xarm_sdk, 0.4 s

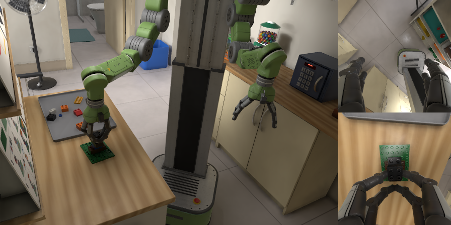R 524 -279 86, -1 -1 -100, -76 65 0, 26, tips 19 -20 146, 18 22 146, -18 5 145, -18 -5 145. L 354 292 204, 0 0 -100, 0 -100 0, 126, tips 18 74 147, 18 -74 147, -18 -74 147, -18 74 147. Base. Camera 1341 169 781, -83 -18 -53, -25 96 7
right.set_servo_cartesian([524.2, -278.9, 85.9, -179.8, -0.8, -130.4])
right.set_gripper_position(174)
right.move_thumb(18.6, -19.5, 146.4)
right.move_index(18.4, 22.2, 146.3)
right.move_middle(-18.4, 5.5, 145.3)
right.move_ring(-18.4, -4.9, 145.4)
left.set_servo_cartesian([353.6, 292.4, 204.4, 180.0, 0.0, 0.0])
left.set_gripper_position(850)
left.move_thumb(18.4, 74.0, 146.6)
left.move_index(18.4, -74.1, 146.5)
left.move_middle(-18.4, -74.1, 146.5)
left.move_ring(-18.4, 74.1, 146.5)
base.move(0.0, 0.0, 0.0)

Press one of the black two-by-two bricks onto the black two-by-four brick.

right.set_servo_cartesian([520.9, -278.0, 70.5, -179.9, -0.8, -130.3])
right.set_gripper_position(72)
right.move_thumb(18.6, -4.6, 140.5)
right.move_index(18.4, -1.7, 137.2)
right.move_middle(-18.4, -13.6, 134.8)
right.move_ring(-18.4, 14.1, 134.8)
left.set_servo_cartesian([353.7, 292.6, 204.4, 180.0, 0.1, 0.0])
